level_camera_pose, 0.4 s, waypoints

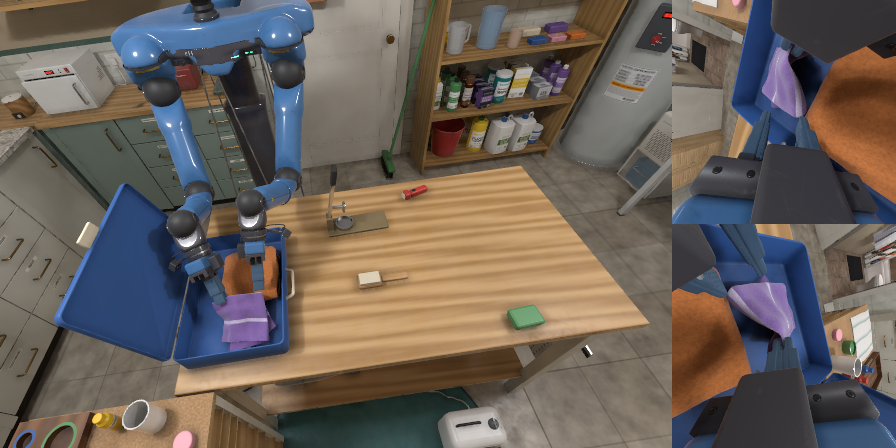R -374 735 392, 35 70 -62, -1 -66 -75, 4. L -277 735 435, -1 76 -65, -28 62 73, 38. Base. Camera 837, -6 75 65, 100 8 0
R406684348535570438499434425004 L431684359499576435472562573038 B500500500

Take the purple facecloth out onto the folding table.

R407681347536570438499434425001 L429687360501574433465563569041 B500501500
